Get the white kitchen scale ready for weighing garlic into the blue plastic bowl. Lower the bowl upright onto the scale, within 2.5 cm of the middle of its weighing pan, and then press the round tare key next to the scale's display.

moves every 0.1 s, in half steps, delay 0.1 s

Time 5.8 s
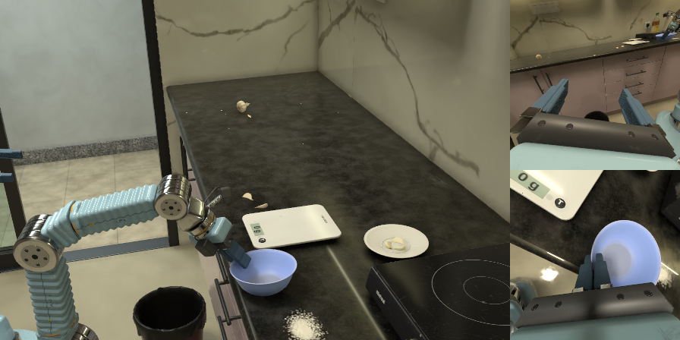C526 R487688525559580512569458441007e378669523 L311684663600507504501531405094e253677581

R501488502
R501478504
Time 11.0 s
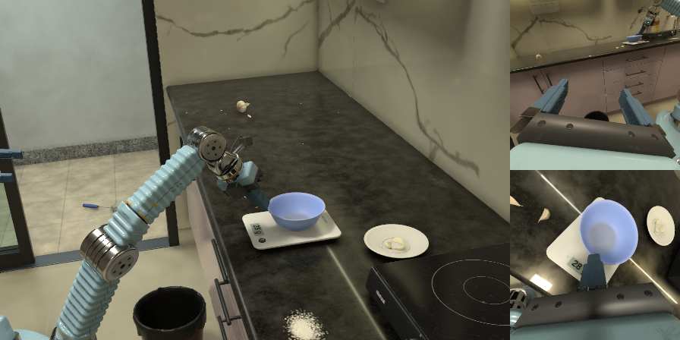C526 R500676565554581521579459455000e412676524 L311685663600507504501531405094e253677581

R497546458501504502500
R498540477
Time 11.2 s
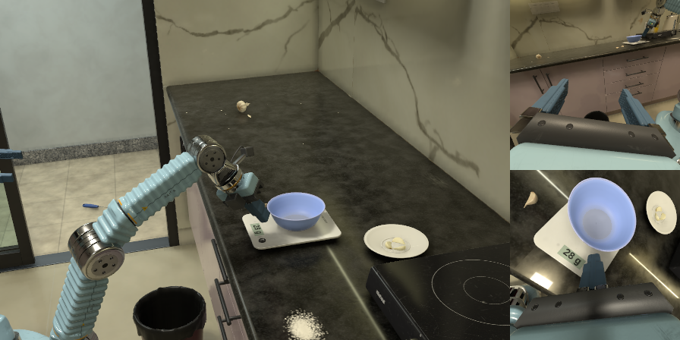C526 R500680558554582520579460453000e405674523 L311685663600507504501531405094e253677581

R500526487
R498510494
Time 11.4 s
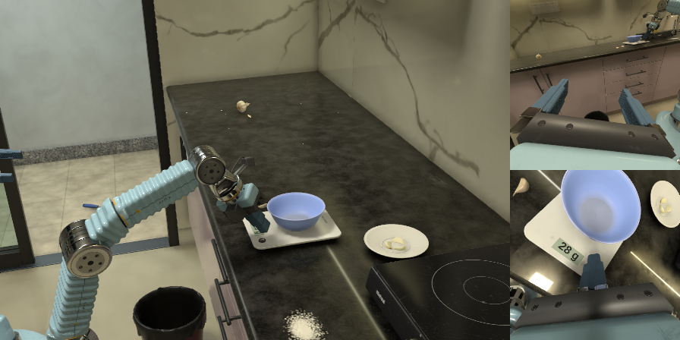C526 R500685556553582520579460452000e401672522 L311685663600507504501531405094e253677581

R499502496500502500500
hold
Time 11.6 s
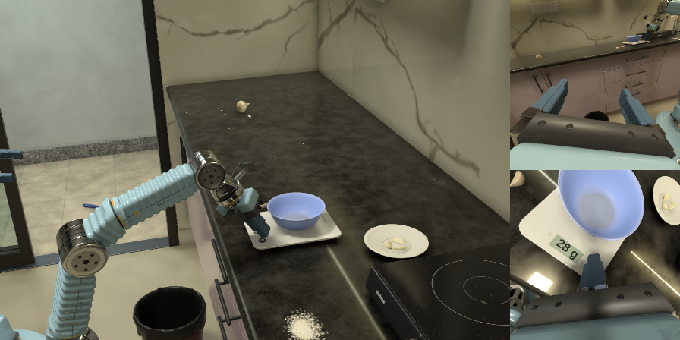C526 R500687555553582520579460452000e399672523 L312685663600507504501531405094e253677581

hold
hold
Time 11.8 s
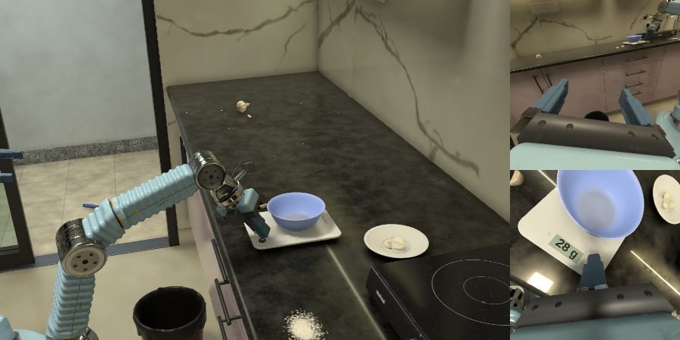C526 R500687555554582519578460452000e399672523 L311685663600507504501531405094e253677581

hold
hold
R499496503
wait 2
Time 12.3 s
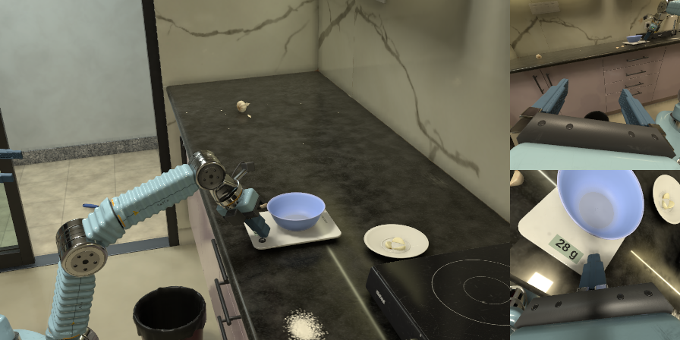C526 R500686555554582519578460452000e399672523 L311685663600507504501531405094e253677581

R499498498
hold
R499500498
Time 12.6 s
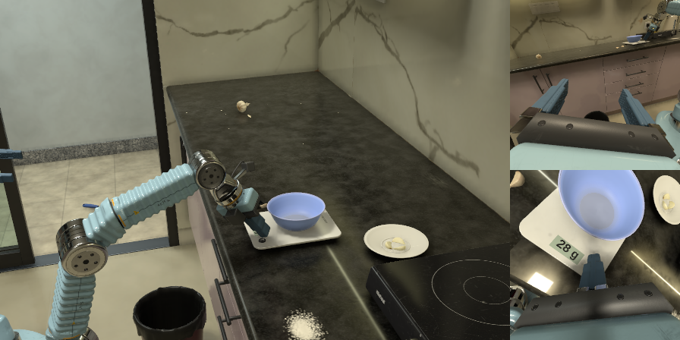C526 R500687555554582519578460452000e399672523 L311685663600507504501531405094e253677581

R499504498
R499506498
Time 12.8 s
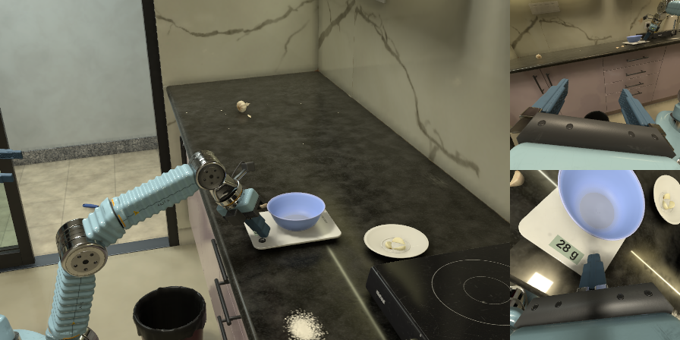C526 R500687555554582519578460452000e399672523 L311685663600507504501531405094e253677581

R497508499
R497506499e492496507
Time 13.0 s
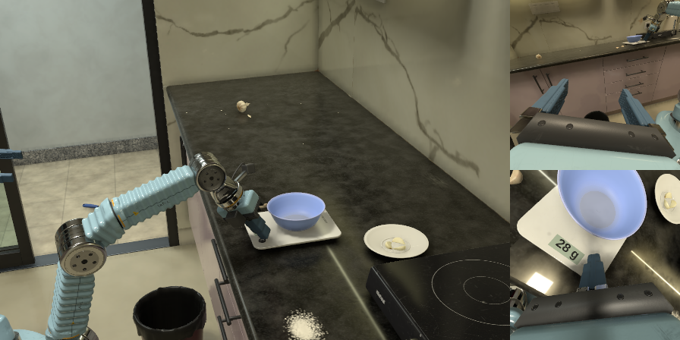C526 R500688555554582519578460452000e399672523 L311685663600507504501531405094e253677581

R499506498
R499508498
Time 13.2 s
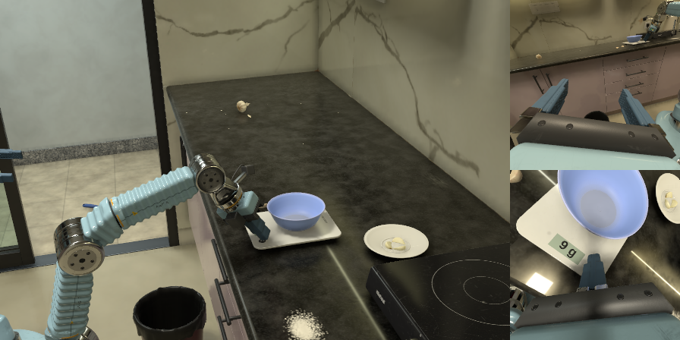C526 R500689555554582519578460452000e398671523 L311685663600507504501531405094e253677581

R499498498
hold
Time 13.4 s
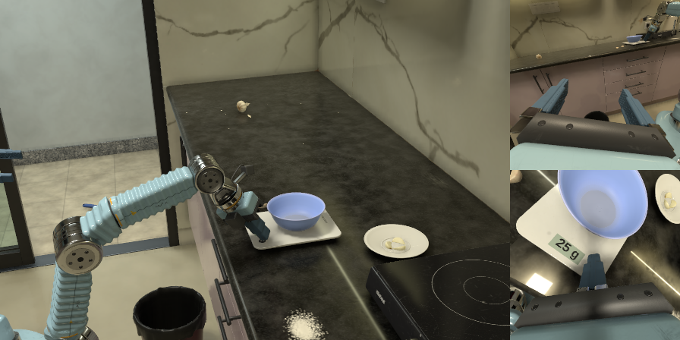C526 R500689555554582519578460452000e397671524 L311685663600507504501531405094e253677581

hold
hold
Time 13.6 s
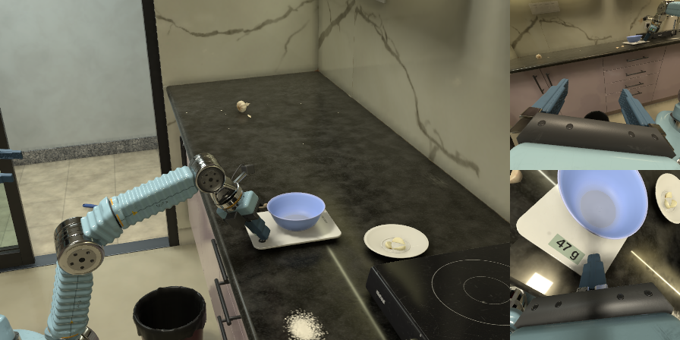C526 R500688555554582519578460452000e398671523 L311685663600507504501531405094e253677581

hold
hold
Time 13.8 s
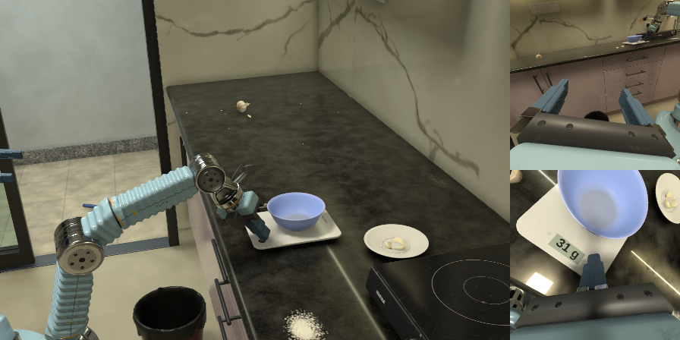C526 R500688555554582519578460452000e398671523 L311685663600507504501531405094e253677581

R499490498
R495482498
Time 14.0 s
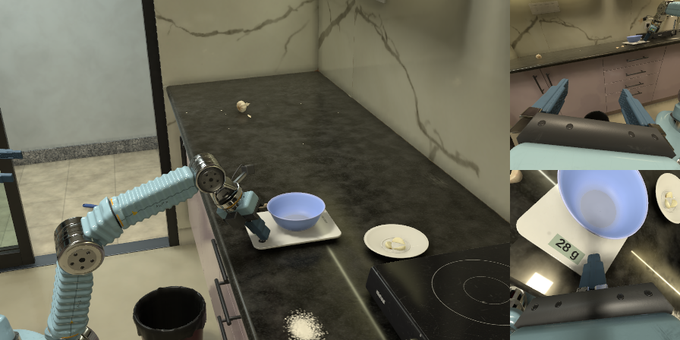C526 R500688555554582519578460452000e398671523 L311685663600507504501531405094e253677581

R486470497
R473458495500500500540
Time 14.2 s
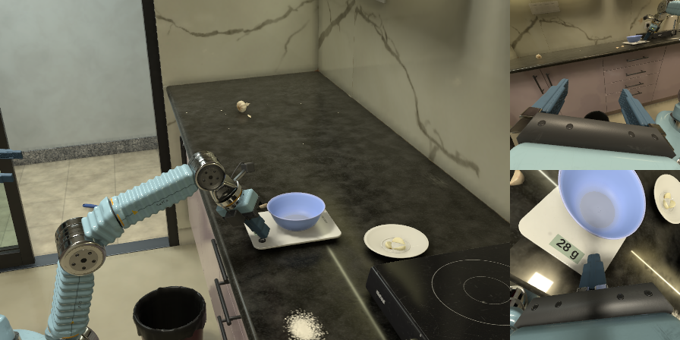C526 R499686555553582519578460452000e398672523 L312685663600507504501531405094e253677581

R454450491500500500540
R440448488500500500540
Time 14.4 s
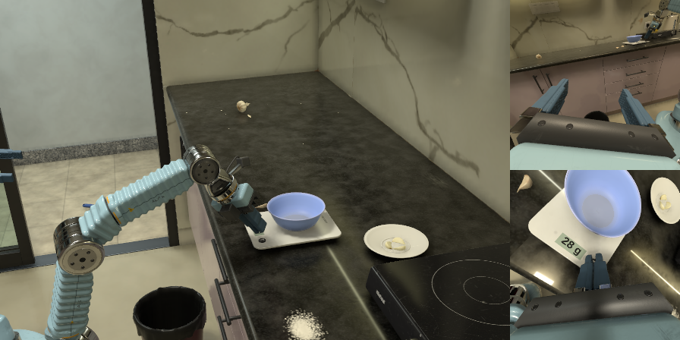C526 R496682555554582519578460452013e398671523 L312685663600507504501531405094e253677581

R427448487500500500540
R424452485500500500540
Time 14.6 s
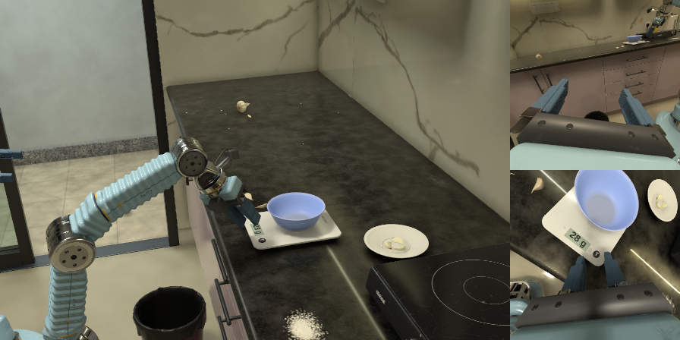C526 R489677553554582519578460452041e393670524 L311685663600507504501531405094e253677581

R429458486500500500540
R438464487498500501531
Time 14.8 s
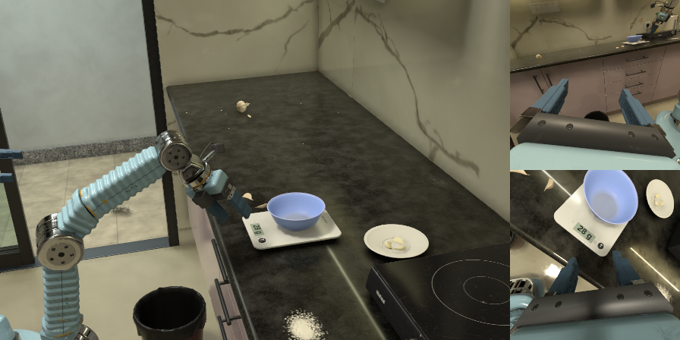C526 R481672552554582519578460452070e387669525 L311685663600507504501531405094e253677581

R456474491
R472482493
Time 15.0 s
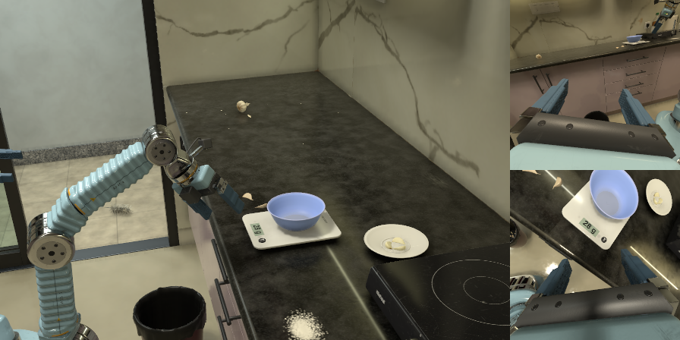C526 R475669551554582519578460452094e382669525 L311685663600507504501531405094e253677581

R488492496
hold
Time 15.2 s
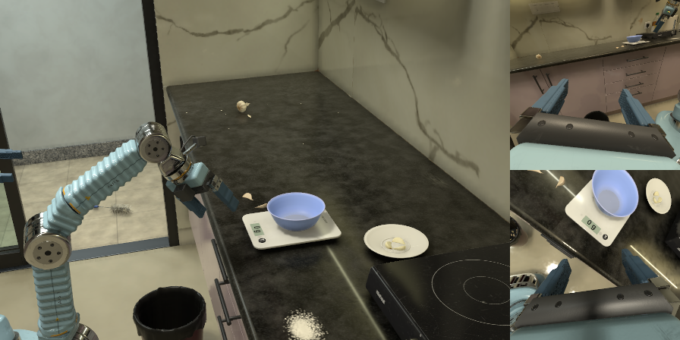C526 R473667550554582518578460452094e381668525 L311685663600507504501531405094e253677581

hold
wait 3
R501498497
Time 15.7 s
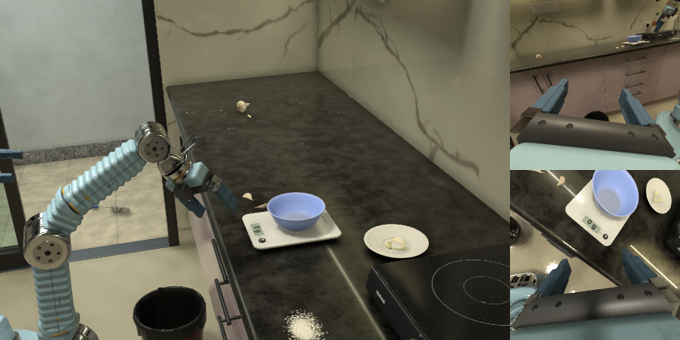C526 R473667550554582518578460452094e380668525 L311685663600507504501531405094e253677581

hold
hold
hold
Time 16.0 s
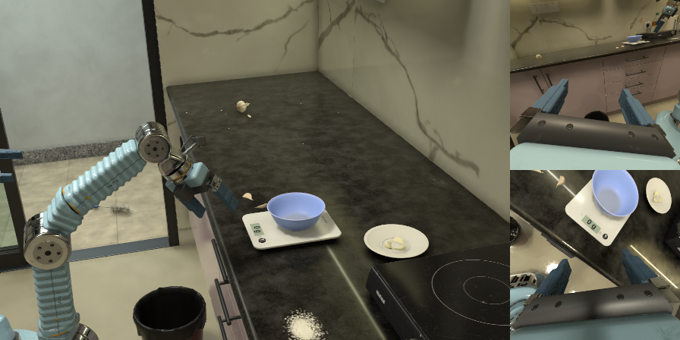C526 R473667550554582518578460452094e381668525 L311685663600507504501531405094e253677581

hold
hold
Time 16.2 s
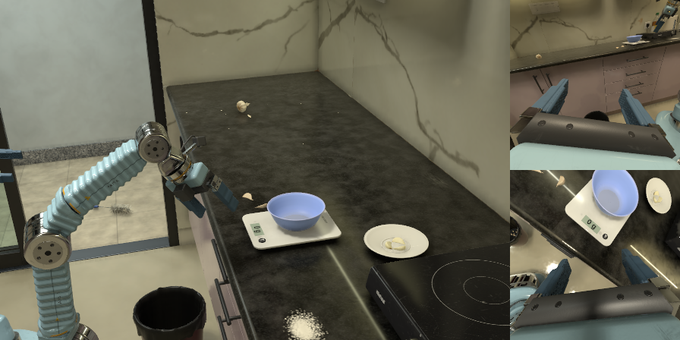C526 R473667550554582518578460452094e381668525 L311685663600507504501531405094e253677581

hold
hold
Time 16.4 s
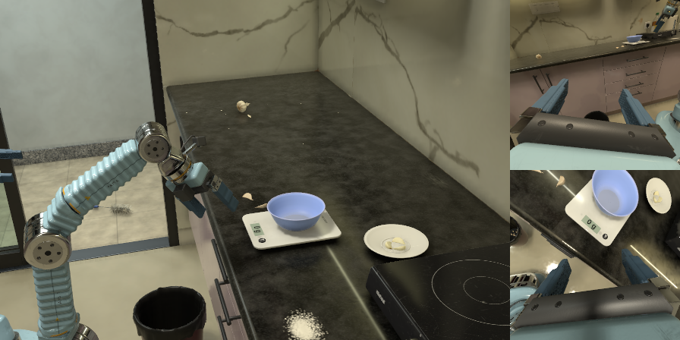C526 R473667550554582518578460452094e381668525 L311685663600507504501531405094e253677581

hold
hold
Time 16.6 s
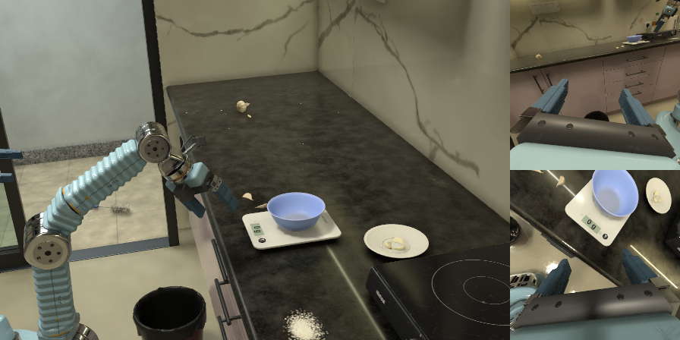C526 R473667550554582518578460452094e381668525 L311685663600507504501531405094e253677581

done
